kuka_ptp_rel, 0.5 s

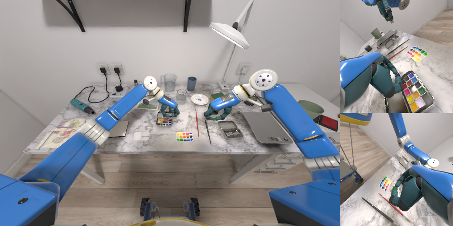R joints 33 56 -12 111 102 -90 -43, 471 -193 138, 0 9 -100, 0 100 9, 4, tips 18 33 107, 18 58 109, 6 45 63. L joints 56 24 -37 71 88 -84 -48, 577 -6 40, -16 -5 -99, 4 100 -5, 4, tips 19 -33 107, 18 -58 108, 6 -45 63. Torso joints 475. Base. Head 0 45. Camera 135 -1 518, 71 0 -71, 0 -100 0

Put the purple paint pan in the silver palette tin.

R: GRIP(0.0)
L: PTP_REL {A1 0.28, A2 -1.07, A3 -0.88, A4 -3.26, A5 -0.29, A6 -0.28, A7 -3.32}
L: GRIP(0.3)
